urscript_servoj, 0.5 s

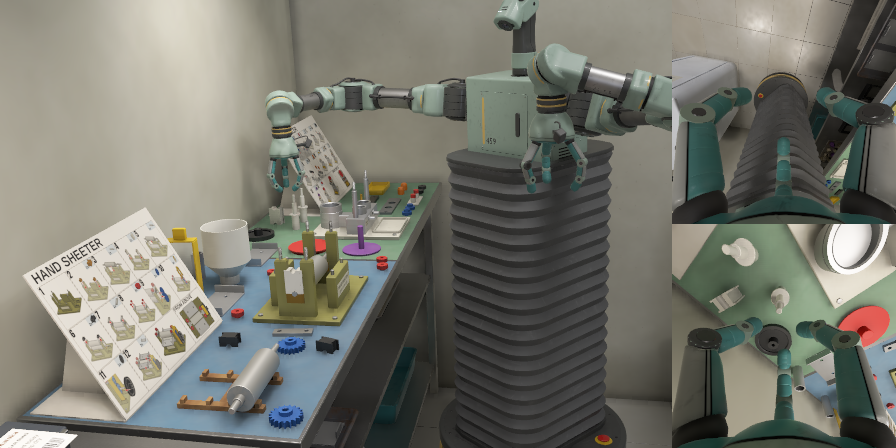R joints 97 74 -96 83 -124 111 92, 450 -545 142, 0 0 -100, 48 88 0, 41, tips 0 -36 146, 21 12 147, -21 13 146. L joints 111 72 -85 123 -121 137 -7, 348 357 270, -1 0 -100, 98 -18 -1, 82, tips 0 49 147, 42 -24 147, -42 -25 147. Torso joints 388. Base. Camera 1600 1390 669, -54 -79 -28, -81 58 -7
servoj([1.6953, 1.2926, -1.6785, 1.4540, -2.1646, 1.9341, 1.6058]) # right
rq_move(181) # right
set_thumb([0.000, -0.036, 0.146]) # right
set_index([0.021, 0.012, 0.147]) # right
set_middle([-0.021, 0.013, 0.146]) # right
servoj([1.9449, 1.2606, -1.4861, 2.1523, -2.1179, 2.3860, -0.1252]) # left
rq_move(109) # left
set_thumb([0.000, 0.049, 0.147]) # left
set_index([0.042, -0.024, 0.147]) # left
set_middle([-0.042, -0.025, 0.147]) # left
set_torso([0.388])
set_base([0.000, 0.000, 0.0000])

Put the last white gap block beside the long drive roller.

servoj([1.5697, 1.2777, -1.6255, 1.0967, -2.1252, 1.8358, 1.8648]) # right
rq_move(182) # right
set_middle([-0.022, 0.013, 0.146]) # right
rq_move(108) # left
set_base([0.000, 0.000, 0.0001])
